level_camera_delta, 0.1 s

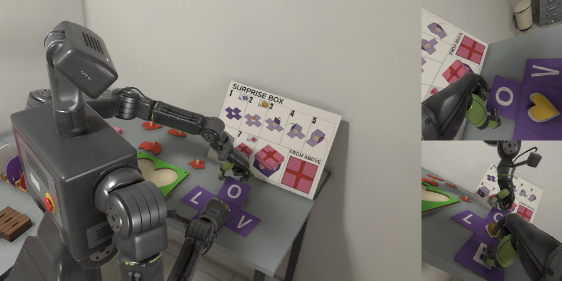R 49 1025 1015, 0 87 50, 45 -44 77, 14, tips 17 27 106, 17 67 108, 7 43 74, -10 40 66, -21 39 60. L 129 992 1155, -12 99 -3, -98 -12 -15, 22, tips 17 -21 106, 17 -72 107, 6 -43 75, -10 -40 66, -21 -39 59. Base. Camera 1040, 3 58 81, 100 -5 0

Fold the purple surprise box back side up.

R501505500501500499499t497500500i500500500m500500500r500500499l500500499 L488487483500500501498t500500500i501503499m500500500r500500500l499500500 B500500500
